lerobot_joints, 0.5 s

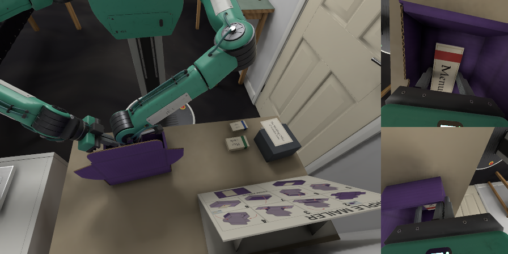R joints 84 55 -112 110 106 -39 -52, 504 -168 54, -2 58 -81, -100 -4 0, 3. L joints 86 0 -114 77 92 -65 -11, 566 -91 17, 0 0 -100, 100 3 0, 61. Torso joints 656. Base. Camera 887 5 670, -53 16 -83, 22 98 4
{"right_j1.pos": 83.5, "right_j2.pos": 54.6, "right_j3.pos": -111.9, "right_j4.pos": 109.9, "right_j5.pos": 106.1, "right_j6.pos": -39.0, "right_j7.pos": -52.1, "right_grip.pos": 2, "left_j1.pos": 86.1, "left_j2.pos": 0.5, "left_j3.pos": -114.2, "left_j4.pos": 77.2, "left_j5.pos": 91.6, "left_j6.pos": -65.4, "left_j7.pos": -11.0, "left_grip.pos": 55, "t1.pos": 656.2, "forward.pos": 0.0, "left.pos": 0.0, "turn_left.pos": 0.0}

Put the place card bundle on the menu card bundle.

{"right_j1.pos": 83.5, "right_j2.pos": 54.6, "right_j3.pos": -111.9, "right_j4.pos": 109.9, "right_j5.pos": 106.1, "right_j6.pos": -39.0, "right_j7.pos": -52.1, "right_grip.pos": 0, "left_j1.pos": 88.7, "left_j2.pos": 1.6, "left_j3.pos": -112.1, "left_j4.pos": 79.5, "left_j5.pos": 92.9, "left_j6.pos": -67.9, "left_j7.pos": -10.5, "left_grip.pos": 65, "t1.pos": 656.3, "forward.pos": 0.0, "left.pos": -0.1, "turn_left.pos": 0.0}
